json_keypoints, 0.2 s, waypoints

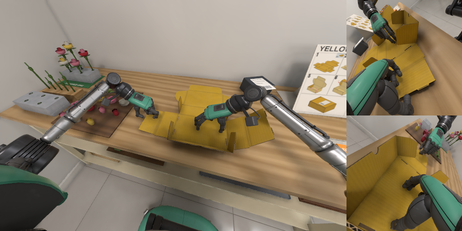R 484 -43 856, 0 1 -100, 0 100 1, 84, tips 15 -3 124, 24 94 126, 7 96 124, -10 41 65, -21 39 58. L 485 249 856, 1 -7 -100, -6 100 -7, 30, tips 16 -17 108, 16 -79 109, 6 -43 74, -10 -40 66, -22 -39 59. Base. Camera 145 22 1274, 66 19 -72, 24 -97 -4
{"right": {"points": [484.0, -43.7, 976.0, 484.4, -94.3, 855.5, 484.5, 9.3, 856.5], "thumb": [15.1, -3.4, 124.0], "index": [23.7, 94.3, 125.5], "middle": [6.5, 96.0, 124.3], "ring": [-9.8, 40.7, 64.7], "little": [-21.5, 39.3, 58.5]}, "left": {"points": [484.0, 258.0, 975.3, 483.4, 273.8, 853.7, 486.2, 224.4, 857.4], "thumb": [15.6, -16.6, 107.6], "index": [15.7, -79.2, 108.7], "middle": [6.2, -43.4, 74.1], "ring": [-9.9, -40.4, 66.0], "little": [-21.7, -39.5, 59.3]}, "base": [0.0, 0.0, 0.000]}

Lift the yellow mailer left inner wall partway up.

{"right": {"points": [485.3, -45.7, 961.1, 484.1, -96.1, 841.0, 484.1, 5.2, 841.2], "thumb": [15.2, -1.3, 124.4], "index": [23.7, 95.1, 125.5], "middle": [6.5, 94.9, 125.2], "ring": [-9.9, 40.7, 64.8], "little": [-21.2, 39.3, 58.5]}, "left": {"points": [486.1, 241.7, 960.0, 485.1, 258.8, 838.4, 488.1, 207.3, 842.2], "thumb": [15.7, -15.0, 108.1], "index": [15.2, -78.8, 108.6], "middle": [5.7, -43.4, 73.9], "ring": [-10.0, -40.4, 65.9], "little": [-21.0, -39.2, 60.2]}, "base": [0.0, 0.2, 0.001]}
